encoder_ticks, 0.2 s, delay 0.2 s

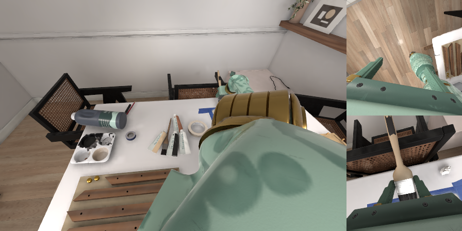R joints -19 47 58 58 66 -60 10, 178 -851 816, 32 -49 -81, -84 -55 1, 50. L joints 7 136 0 104 163 -94 38, 386 432 1182, 0 0 -100, 0 -100 0, 110. Torso joints 324. Base. Head -62 45. Camera 110 -72 1362, 33 -62 -71, -88 -47 0
1834,2580,2708,2707,2795,1369,2158,50,2125,3590,2043,3233,3900,974,2482,110,324,0,0,2048,1346,2564

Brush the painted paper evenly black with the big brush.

1770,2561,2770,2823,2808,1302,2231,40,2124,3590,2044,3233,3900,974,2482,110,324,0,0,2048,1346,2564
